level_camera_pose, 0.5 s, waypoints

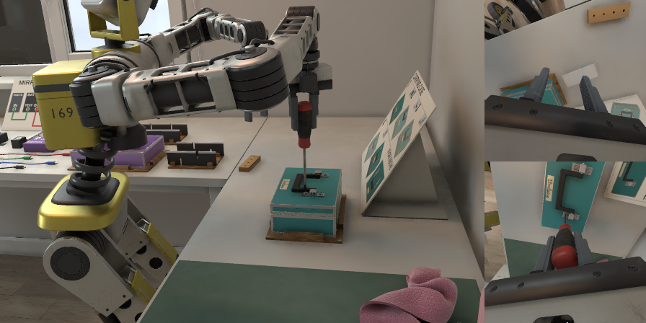R 112 305 1044, 0 100 2, 98 0 20, 29. L 16 351 1316, 0 100 0, 68 0 73, 52. Base. Camera 552, -2 34 94, 100 6 0
R528576511500600502598500520029 L504588579500600500568500573052 B500500500

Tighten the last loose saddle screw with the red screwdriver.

R528576511499600500520500598000 B499500500
